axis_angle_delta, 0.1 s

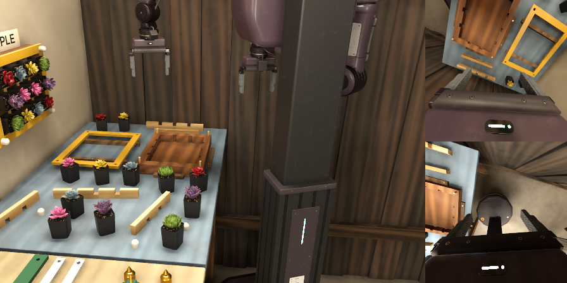R 371 -53 1027, 0 0 -100, 0 -100 0, 110. L 456 331 1085, 0 0 -100, 0 100 0, 110. Base. Camera -934 472 1411, 89 -24 -40, -26 -97 2

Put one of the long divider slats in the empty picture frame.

right position: 0.0 0.0 0.0; rotation: 0.76 -0.64 -0.10 0.1
left position: 0.0 -0.1 0.0; rotation: -0.06 0.06 -1.00 1.0
base: 0.0 0.0 0.0
